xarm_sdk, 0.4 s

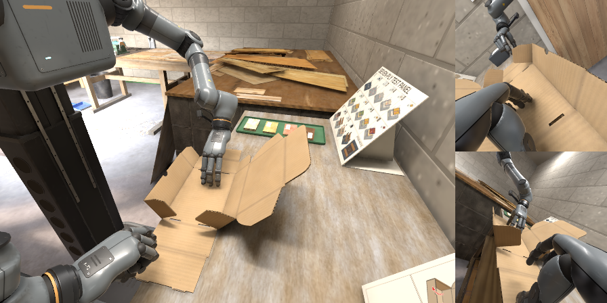R 405 -263 48, 13 44 -89, 40 80 45, 29, tips 17 15 124, 26 77 125, 6 44 75, -13 40 67. L 435 81 17, 2 -2 -100, -3 100 -3, 96, tips 17 10 122, 29 -106 123, 6 -107 124, -18 -107 121. Base. Camera 633 -460 454, -22 82 -53, 96 26 0
right.set_servo_cartesian([405.4, -263.0, 47.6, 153.1, -4.0, 155.2])
right.set_gripper_position(258)
right.move_thumb(17.0, 15.0, 123.7)
right.move_index(26.3, 77.4, 124.6)
right.move_middle(5.6, 43.8, 75.1)
right.move_ring(-13.1, 40.3, 66.6)
left.set_servo_cartesian([434.5, 81.2, 16.6, -178.6, 1.0, -178.4])
left.set_gripper_position(850)
left.move_thumb(17.2, 10.1, 121.5)
left.move_index(29.1, -106.2, 123.4)
left.move_middle(5.6, -107.2, 124.4)
left.move_ring(-18.0, -107.0, 121.0)
base.move(0.0, 0.0, 0.0)

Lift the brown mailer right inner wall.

right.set_servo_cartesian([396.3, -278.5, 10.0, 143.9, -0.1, 162.6])
right.set_gripper_position(259)
right.move_thumb(16.8, 15.4, 123.7)
right.move_index(26.2, 77.0, 125.0)
right.move_middle(5.6, 43.8, 74.4)
right.move_ring(-13.1, 40.2, 66.4)
left.set_servo_cartesian([432.7, 83.6, 8.4, -179.2, 0.4, -178.5])
left.set_gripper_position(754)
left.move_thumb(16.9, 8.0, 121.9)
left.move_index(29.1, -106.0, 123.5)
left.move_middle(5.6, -102.8, 125.6)
